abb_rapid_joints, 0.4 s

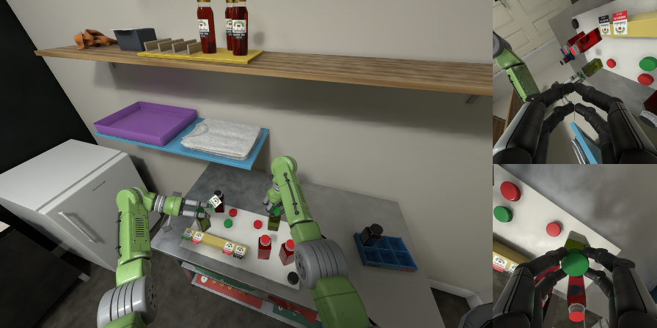R joints -5 12 60 31 47 -129 127, 594 -146 162, 0 1 -100, 25 -97 -1, 21, tips 18 -18 146, 18 19 146, -18 20 146, -18 -19 146. L joints 21 0 54 47 130 -145 -62, 527 132 261, 4 -94 -35, 55 31 -77, 0, tips 19 6 146, 18 -7 146, -18 -7 147, -18 7 147. Torso joints 777. Base. Camera 120 -2 833, 76 -2 -65, -3 -100 0
T_ROB_R: MoveAbsJ [-5.4,12.2,60.1,30.7,47.1,-129.0,127.4], vmax, fine, tool0;
T_ROB_R: g_MoveTo 21.0;
T_ROB_R: Set_thumb [18.5,-17.9,146.0];
T_ROB_R: Set_index [18.4,19.1,145.7];
T_ROB_R: Set_middle [-18.4,20.4,145.8];
T_ROB_R: Set_ring [-18.4,-19.5,145.8];
T_ROB_L: MoveAbsJ [21.4,0.3,54.0,47.2,130.3,-145.2,-62.2], vmax, fine, tool0;
T_ROB_L: g_MoveTo 0.0;
T_ROB_L: Set_thumb [18.5,5.8,146.3];
T_ROB_L: Set_index [18.4,-7.2,146.2];
T_ROB_L: Set_middle [-18.4,-6.6,146.7];
T_ROB_L: Set_ring [-18.4,6.7,146.6];
Set_torso [776.7];
Set_base [0.0,0.0,0.0];

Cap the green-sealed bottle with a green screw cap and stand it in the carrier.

T_ROB_R: MoveAbsJ [-3.3,14.6,57.6,35.8,60.0,-136.1,85.1], vmax, fine, tool0;
T_ROB_R: g_MoveTo 6.0;
T_ROB_R: Set_thumb [17.2,-3.5,140.6];
T_ROB_R: Set_index [20.4,-2.5,136.7];
T_ROB_R: Set_middle [-16.4,-3.7,135.8];
T_ROB_R: Set_ring [-16.4,4.2,135.6];
T_ROB_L: MoveAbsJ [21.4,-0.2,55.5,46.1,130.3,-145.3,-62.1], vmax, fine, tool0;
T_ROB_L: Set_thumb [18.5,3.7,145.1];
T_ROB_L: Set_index [18.4,-3.0,144.5];
T_ROB_L: Set_middle [-18.4,-1.8,144.9];
T_ROB_L: Set_ring [-18.4,2.2,144.8];
Set_torso [773.5];
Set_base [0.1,0.0,0.0];
